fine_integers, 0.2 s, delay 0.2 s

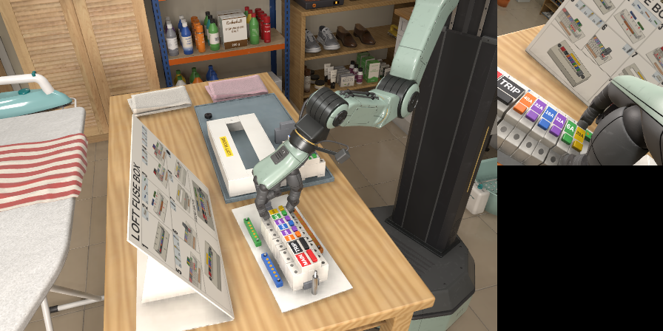R 731 64 75, 0 -1 -100, 95 -32 0, 23, tips 20 27 148, 21 84 150, 8 54 75, -14 51 68. Base. Camera 1196 627 735, -46 -66 -59, -80 60 -5
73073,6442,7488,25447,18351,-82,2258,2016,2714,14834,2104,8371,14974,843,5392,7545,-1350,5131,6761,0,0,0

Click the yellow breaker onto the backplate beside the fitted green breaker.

72953,6536,8029,25458,18397,-195,708,2400,6048,13850,2495,5110,13899,843,5437,7621,-1346,5067,6755,3,4,5
